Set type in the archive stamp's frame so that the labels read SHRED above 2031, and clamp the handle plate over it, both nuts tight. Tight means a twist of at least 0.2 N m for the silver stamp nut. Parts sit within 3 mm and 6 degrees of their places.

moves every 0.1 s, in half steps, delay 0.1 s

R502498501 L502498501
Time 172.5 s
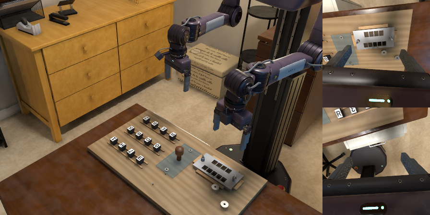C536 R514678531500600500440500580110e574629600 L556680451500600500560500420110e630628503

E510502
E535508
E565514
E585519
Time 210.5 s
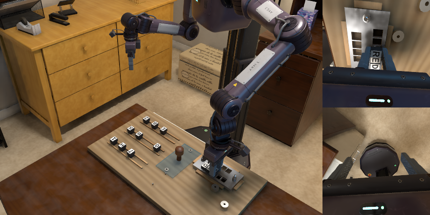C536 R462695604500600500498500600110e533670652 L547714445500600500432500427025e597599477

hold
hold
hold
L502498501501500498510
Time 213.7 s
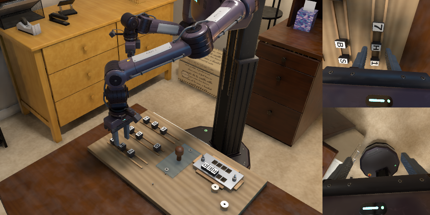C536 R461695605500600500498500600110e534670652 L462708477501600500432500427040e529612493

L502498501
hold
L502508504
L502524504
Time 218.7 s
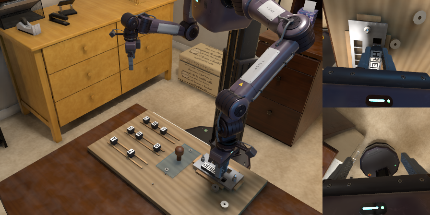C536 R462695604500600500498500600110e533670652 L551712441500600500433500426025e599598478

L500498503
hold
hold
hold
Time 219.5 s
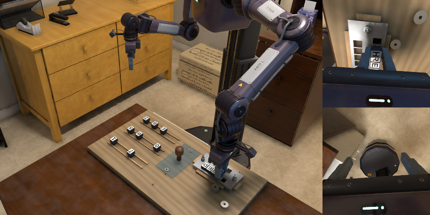C536 R462695604500600500498500600110e533670652 L551712441500600500433500426025e599598477

L500466503
L500472503
hold
hold
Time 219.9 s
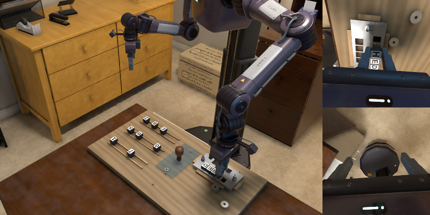C536 R462695604500600500498500600110e533670652 L551708441500600500433500426025e601596478

hold
hold
L500500503
L500502503
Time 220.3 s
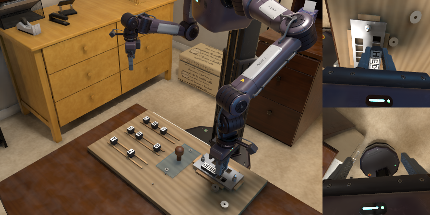C536 R461695604500600500498500600110e533670652 L551708441500600500433500426025e601596478

L500506503
L500510503
L500510503
L502508501
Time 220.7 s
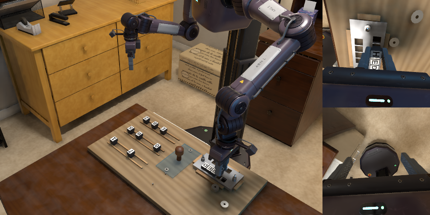C536 R462695604500600500498500600110e533670652 L551709441500600500433500426025e600597478

L502508501
L502510504
L500510503
L500508503
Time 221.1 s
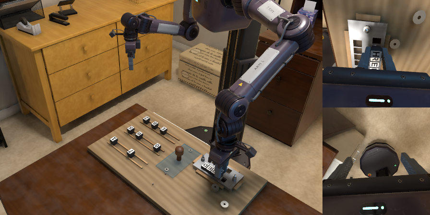C536 R462695604500600500498500600110e533670652 L551712441500600500433500426025e599598477

L502510501
L502512501
L502510501
L502508501
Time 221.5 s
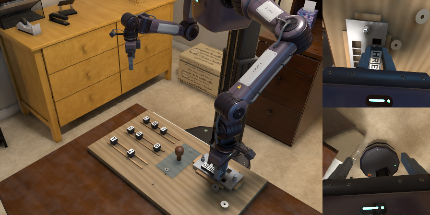C536 R462695604500600500498500600110e533670652 L550714441500600500433500426025e597599477

hold
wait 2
L502500501500500500510
L502500501500500500508
hold
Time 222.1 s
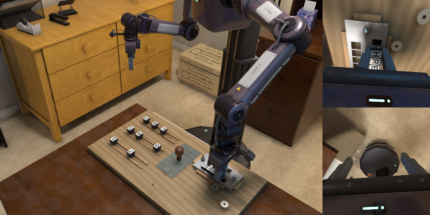C536 R462695605500600500498500600110e533670652 L550716441500600501433500426025e597599477

hold
L500498503
hold
L499484504
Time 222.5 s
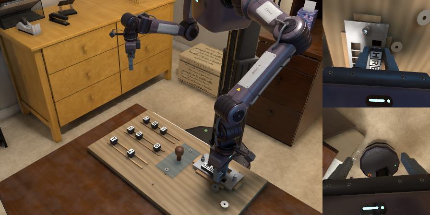C536 R462695604500600500498500600110e533670652 L551716441500600500433500426033e597599477

L498464506
L480452517
L454450538
L431452553500500500503
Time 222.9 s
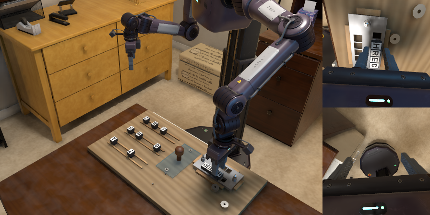C536 R462695604500600500498500600110e533670652 L547708443500600500433500426033e599597478

L418456561
L411466566
L412480569
L412490569
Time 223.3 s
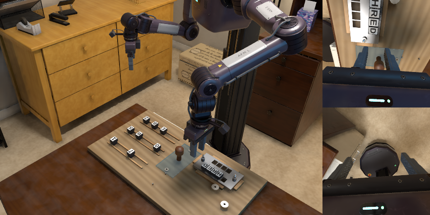C536 R461695604500600500498500600110e533670652 L528700457500600500433500426036e594598476

L409494569
L409498569e415518494
L409502569
L409506569499500502503
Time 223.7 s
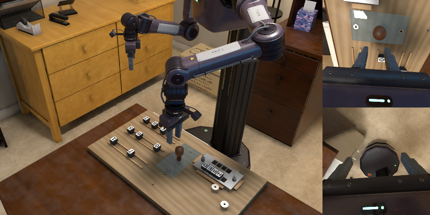C536 R462695604500600500498500600110e533670652 L508699472500600500433500426036e579603474

L410514570
L412516569500500500504
L410518568
L414518566
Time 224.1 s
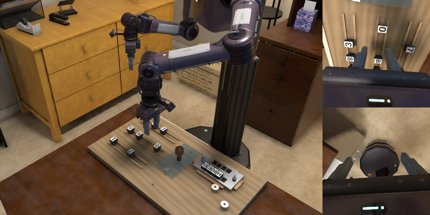C536 R462695604500600500498500600110e533670652 L487703487500600500433500426040e559608477

L421516563
L433514553
L451512539
L473510523
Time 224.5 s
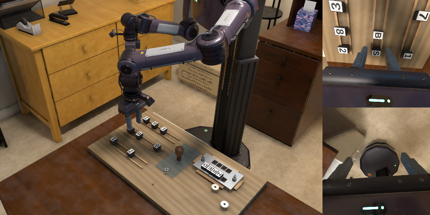C536 R461695605500600500498500600110e533670652 L470707500500600500433500426040e540613486

L491504508
hold
hold
hold
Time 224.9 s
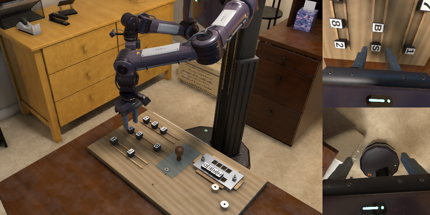C536 R462695604500600500498500600110e534670652 L468708501500600500433500426040e536614488

L500498503
L500500503
L502514504
L502530504
L500534503e486508512
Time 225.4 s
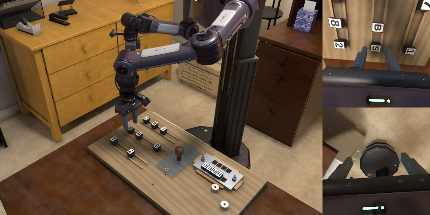C536 R462695605500600500498500600110e533670652 L468710501500600500433500426040e536615489

L502528501500502500480
L502512501
hold
hold
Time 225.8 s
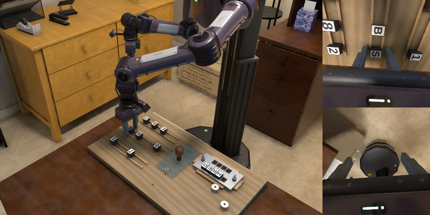C536 R461695604500600500498500600110e533670652 L468716501500600500432500427040e535617490

hold
hold
L500494503
L500476503500500500494
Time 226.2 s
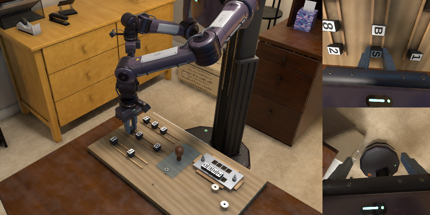C536 R462695604500600500498500600110e533670652 L468716501500600500432500427025e535617490

L506454499
L528444483
L551444465
L573454449
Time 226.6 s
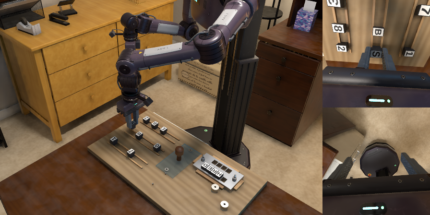C536 R461695605500600500498500600110e533670652 L472706499500600500432500427025e539613486

L587466440
L589472437
L589474437
L589476437
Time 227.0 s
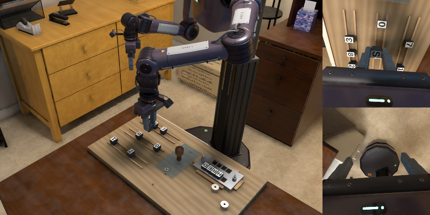C536 R462695604500600500498500600110e534670652 L490698485499600500432500427025e558608477

L591478438
L591486438
L590494435
L590498435
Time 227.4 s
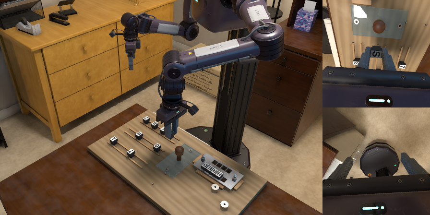C536 R462695604500600500498500600110e533670652 L511695470500600500432500427025e578603474

L590498435
L590502435
L592506436
L592512436
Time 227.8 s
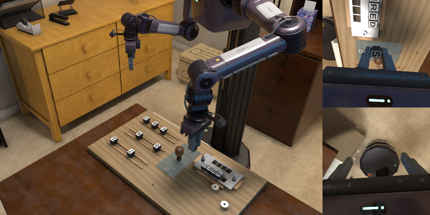C536 R462695604500600500498500600110e533670652 L531696455500600501432500427025e594598476

L589516437
L582524444
L570532452
L545536469
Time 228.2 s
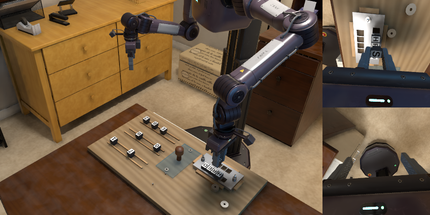C536 R462695604500600500498500600110e533670652 L550701441500600501432500427025e602595479

L521536485
L507522498
hold
hold
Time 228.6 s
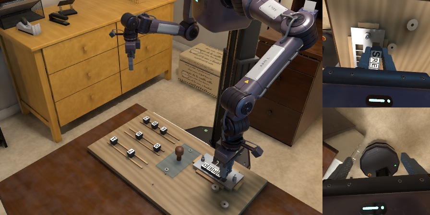C536 R461695604500600500498500600110e533670652 L554707438500600501432500427025e601596478

hold
hold
L502498501
L503498500
L502502501
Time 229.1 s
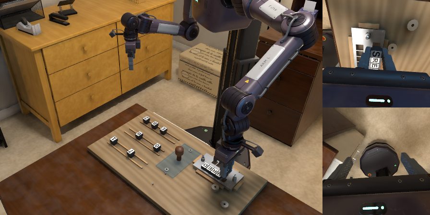C536 R462695604500600500498500600110e533670652 L554707438500600500432500427025e601596478

L500508503
L500510503
L502508501
L502508501
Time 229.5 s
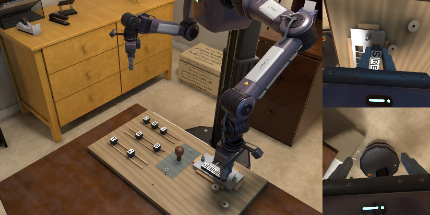C536 R462695604500600500498500600110e533670652 L554709438500600501432500427025e600597478

L500508503
L500508503
L500508503
L502510504
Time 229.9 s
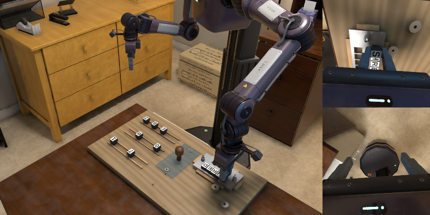C536 R462695604500600500498500600110e533670652 L554711437500600500432500427025e599597478

L502510504
L503510502
L500508503
L500508503
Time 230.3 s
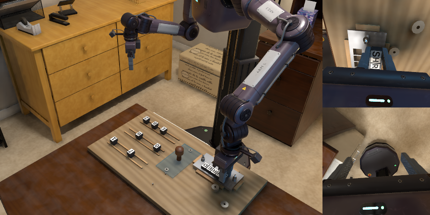C536 R462695604500600500498500600110e533670652 L554714438500600501432500427025e598598477

L500506503
hold
hold
hold
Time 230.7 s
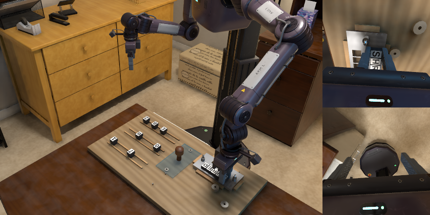C536 R462695604500600500498500600110e533670652 L554715438500600500432500427025e598599477

L502498501500500500510
L502498501500500500508
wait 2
L500498503
L500482503
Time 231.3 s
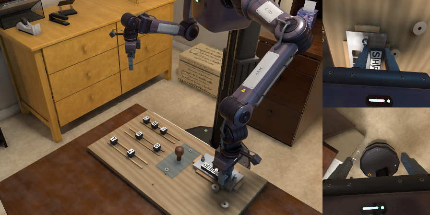C536 R462695604500600500498500600110e533670652 L554715438500600500432500427035e598599477

L499460504
L480446513
L452442524
L425452537
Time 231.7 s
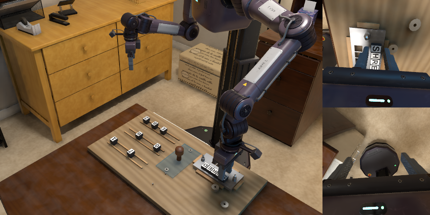C536 R462695604500600500498500600110e533670652 L552708439500600500432500427033e600597478

L409468545500500500503
L400478548
L399484549e436518485
L397488551e427514488
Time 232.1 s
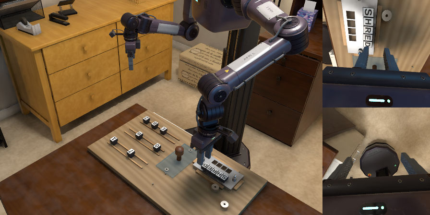C536 R461695604500600500498500600110e533670652 L533701447500600500432500427033e594599476

L399492549
L400498551
L400500551
L399502549
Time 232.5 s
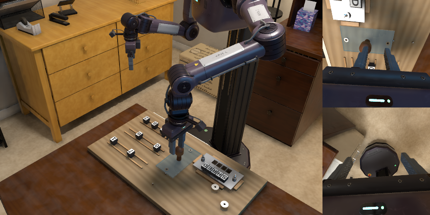C536 R462695604500600500498500600110e533670652 L510699458500600500432500427036e577603474

L400506551498500499503
L400510551
L400514548499500502504
L400516548
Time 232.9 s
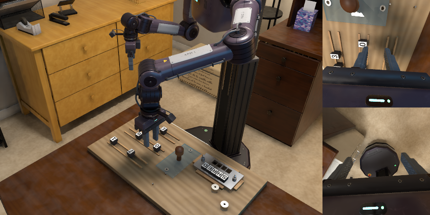C536 R461695604500600500498500600110e533670652 L487701469501600500432500427036e556608478

L401514549500500500505
L407514548
L412514544
L431512536499500502500
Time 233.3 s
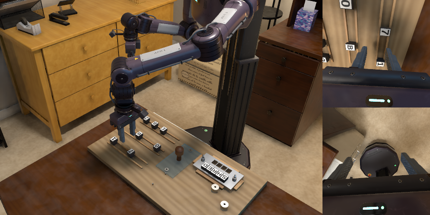C536 R461695604500600500498500600110e534670652 L465705479501600500432501427041e533612490

L451510526
L475506514
hold
L503498502
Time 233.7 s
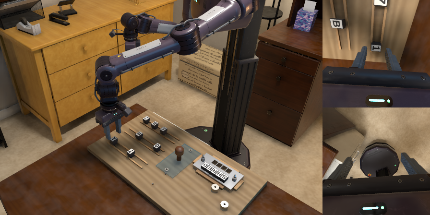C536 R461695605500600500498500600110e534670652 L453708485500600500432500427041e520613503

hold
hold
hold
L505498504
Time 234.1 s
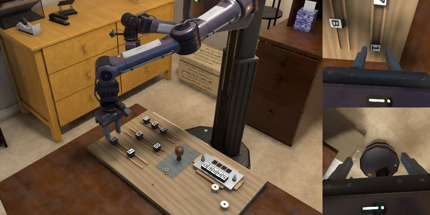C536 R462695604500600500498500600110e534670652 L453708485500600500432500427041e520614503

L508498503
hold
hold
L505496504
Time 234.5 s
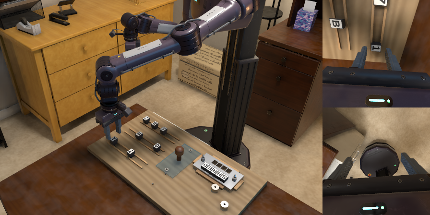C536 R462695604500600500498500600110e534670652 L453708485500600500432500427041e520614502

hold
L503502502
L503518502
L504532505
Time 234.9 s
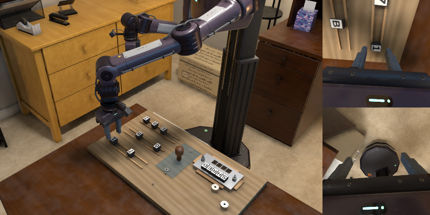C536 R462695604500600500498500600110e534670652 L453708485500600500432500427041e520614502

L504532505
L502522504499500502479
L505510504
L508500503500500500500
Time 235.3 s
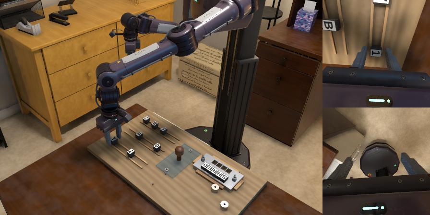C536 R461695605500600500498500600110e534670652 L453715485500600500432500427041e518617507

L506496502
hold
hold
L505488504
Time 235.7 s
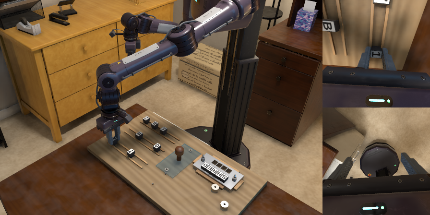C536 R462695604500600500498500600110e534670652 L453716485500600500432500427025e517618508

L505468504500500500494
L516450502
L542446494
L569448484
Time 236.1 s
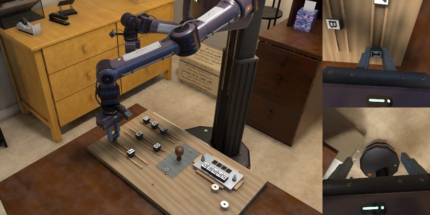C536 R461695605500600500498500600110e534670652 L453710485500600500432500427025e521615502

L591460478
L606470474
L615474473e605480443
L615474473e603476455
